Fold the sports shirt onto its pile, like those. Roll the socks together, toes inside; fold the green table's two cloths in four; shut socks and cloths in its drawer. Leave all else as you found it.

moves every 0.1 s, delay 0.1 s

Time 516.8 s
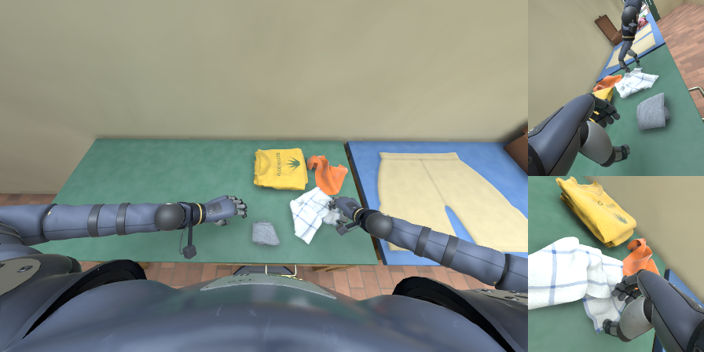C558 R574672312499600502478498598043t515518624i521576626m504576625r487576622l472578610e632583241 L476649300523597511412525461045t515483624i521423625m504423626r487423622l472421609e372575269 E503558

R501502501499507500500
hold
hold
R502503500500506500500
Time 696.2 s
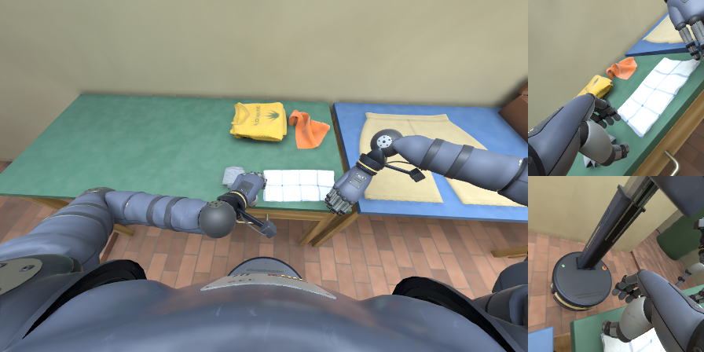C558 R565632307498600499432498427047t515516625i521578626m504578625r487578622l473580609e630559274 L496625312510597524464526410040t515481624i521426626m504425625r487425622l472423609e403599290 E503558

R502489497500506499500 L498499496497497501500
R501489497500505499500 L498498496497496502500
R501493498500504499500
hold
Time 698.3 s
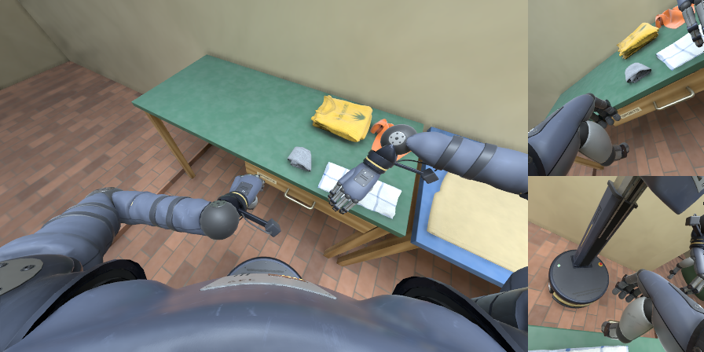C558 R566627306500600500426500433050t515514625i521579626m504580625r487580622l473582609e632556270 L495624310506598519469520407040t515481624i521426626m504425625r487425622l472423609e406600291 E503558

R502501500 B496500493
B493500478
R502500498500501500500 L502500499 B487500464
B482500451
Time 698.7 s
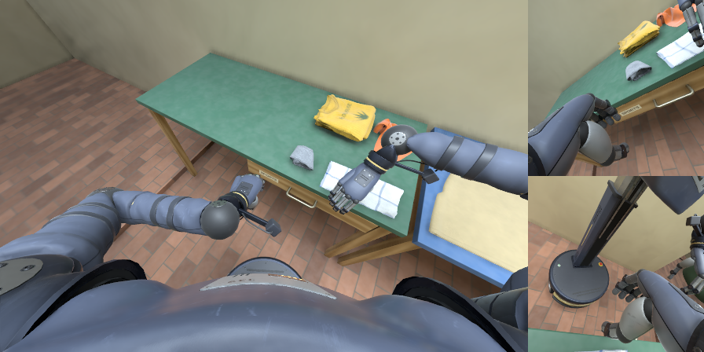C558 R566627305500600500426500433050t515514625i521579626m504580625r487580622l473582609e632556269 L495624309506598519469520407040t515481624i521426626m504425625r487425622l472423609e406600290 E503558

L501499498 B478501439
B475501430
B473502426
R500499499 B473502425
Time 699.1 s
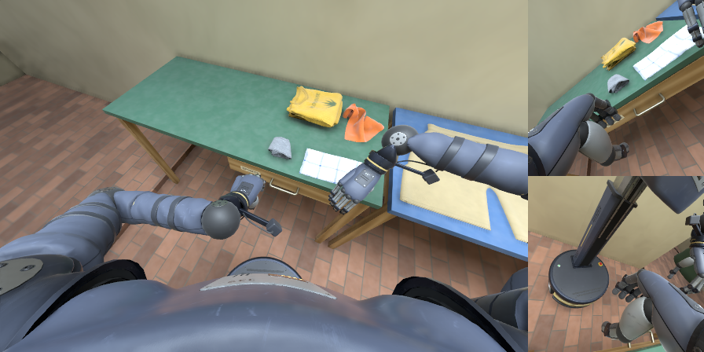C558 R566627305500600500425500434050t515514625i521579626m504580625r487580622l473582609e632556269 L495624309506598519469520407040t515481624i521426626m504425625r487425622l472423609e406600291 E503558

B473502426
B475502432
B478501440
B482501452
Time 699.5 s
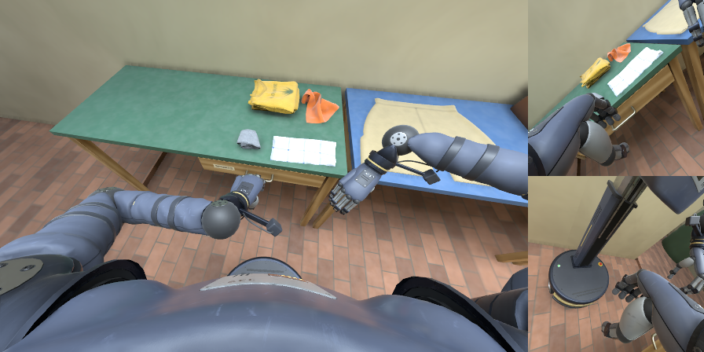C558 R566627305500600500425500434050t515514625i521579626m504580625r487580622l473582609e632556269 L495624310506598519469520407040t515481624i521426626m504425625r487425622l472423609e406600292 E503558

B487501465
B492500479
R499500502
R498501502 L498500501
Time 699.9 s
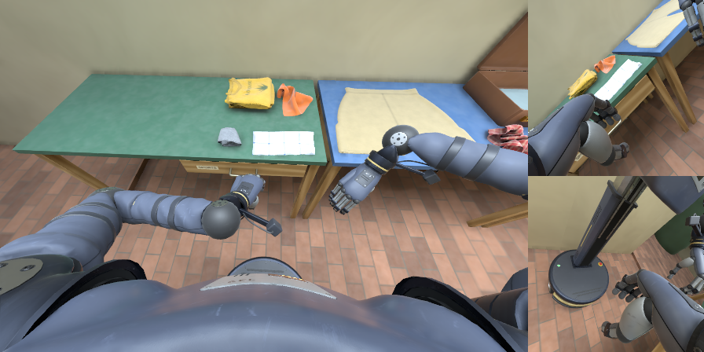C558 R566627305500600500425500434050t515514625i521579626m504580625r487580622l473582609e632556270 L495624310506598519469520407040t515481624i521426626m504425625r487425622l472423609e406600292 E503558

hold
hold
L501500499
hold
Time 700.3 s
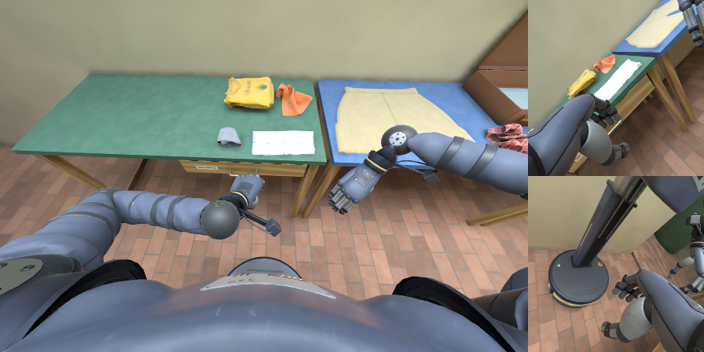C558 R566627305500600500425500434050t515514625i521579626m504580625r487580622l473582609e632556269 L495624309506598519469520407040t515481624i521426626m504425625r487425622l472423609e406600291 E503558

hold
hold
R500497505500505500500t500499500i500501500r500501500l500501500 L496508509502498500500t500499500i500501500m500501500r500501500l500501500
R500494510500511500500t500497500i500503500m500502500r500503500l500503500 L493516518504496499500m500499500r500502500l500502500
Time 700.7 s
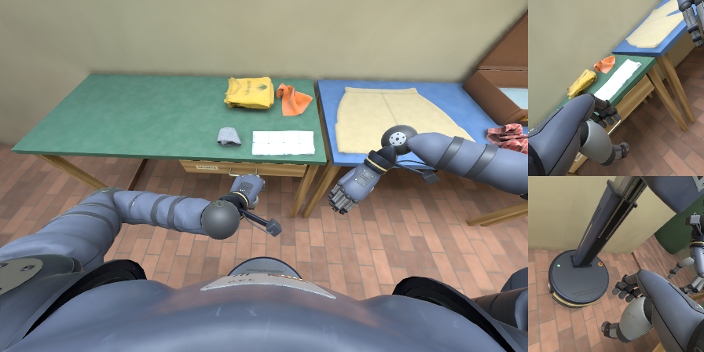C558 R566627305500600500425500434050t515514625i521579626m504580625r487580622l473582609e632556269 L495624309506598519469520407040t515481624i521426626m504425625r487425622l472423609e406600291 E503558

R501492512500513500500 L491520523505495499500t501494499i500504499m500501500
R501492512500513500500t500496500i500503500m500503500r500503500l500503500 L490520523505496499500t500498500i500502500m500502500r500502500
R501492512500513500500m501503500r500502500 L490520523505496499500t500497500i500503500m500501500l500501500
R500492512500513500500t500497500i500503500m501504500r500503500l500503500 L491520523505495499500t500500501i500501500m500503500r500502500l500501500e492498495
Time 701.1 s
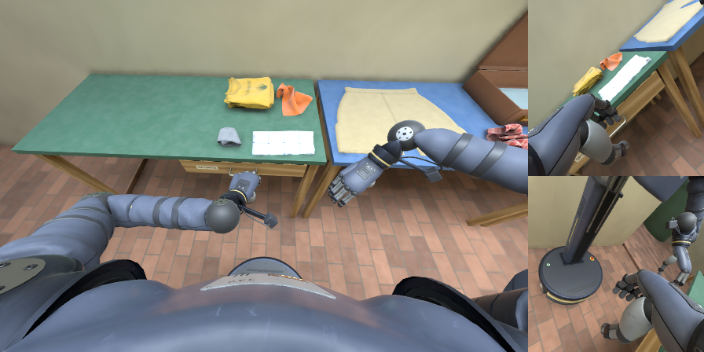C558 R566624310500600500415500448055t515512625i521582626m503582625r487583622l472585609e633555268 L492632318506596526475526407035t515477624i521429625m504426625r487427622l472425609e401600287 E503558

R500493512500513500500 L492519522505495499500t500497500i500502500m500501500
R501493512500513500500t500497500i500503500m500503500r500503500l500502500 L491519523505496499500t500499500i500501500m500502500l500501500
R501493512500513500500l500501500 L491520522505496498500i500499500l500501500
R500492512500513500500t500496500i500503500m500503500r500503500l500502499 L491520522505495498500i500501500m500499500r500501500l500502500
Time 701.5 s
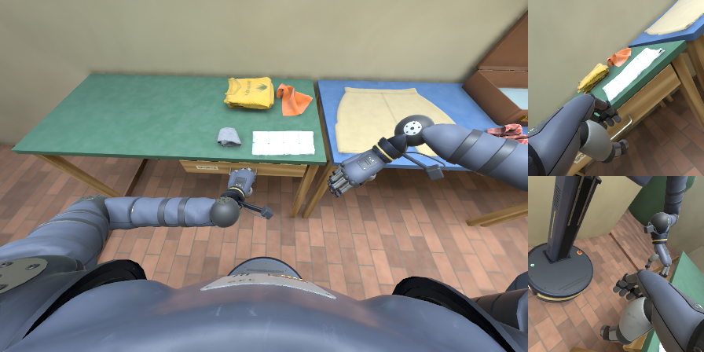C558 R566621315500600500406500465062t515509625i521585626m504586625r487586622l472588609e634555267 L488640328505594533481533408031t515476624i521430625m504428625r487429622l472426609e399600285 E503558

R500492512501513500500 L491520522505495499500i500501500m500501500
R500492512501513500500t500496500i500504500m500503500r500504500l500503499 L491519523505496499500i500501500m500499500r500502500l500502500
R501493512500513500500 L491520523505496499500t500496499i500502499m500501500e503503501
R501493512500513500500t500497500i500503500m500503500r500504500l500506498 L491520522505495499500t500499500i500501500m500503500
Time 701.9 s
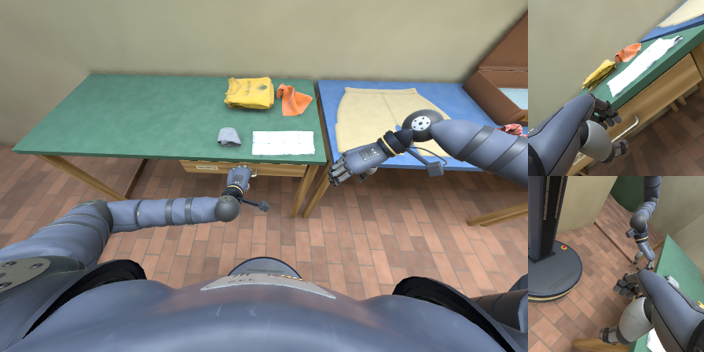C558 R567618320500600500401500484068t515505625i521588626m504588625r487589622l473588610e634554265 L484649339504592540488540409031t515476624i521431625m504429625r487430622l472428609e399602283 E503558

R501493512500513500500i500502500r500502500e501496498 L491519523505495499500t500497500i500502500m500501500
R500493511500512500500l500502499e501493499 L492518521504496499500t501493499i500504500m500501500
R500495507500508500500e500496500 L495511513t500501500i500499500
L498504504501499500500i500498500m500502500
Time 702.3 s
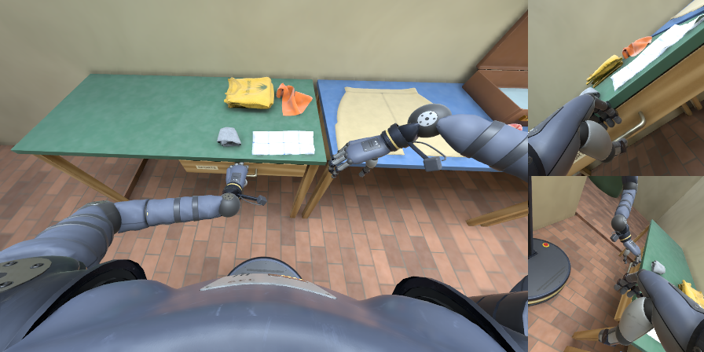C558 R567614326500600500400500503074t515502625i521591626m504591625r487592622l473593608e635552265 L480657348503589546494546411026t515472624i521433625m504430625r487431622l472429609e402604283 E503558

hold
Lm500501500
hold
hold
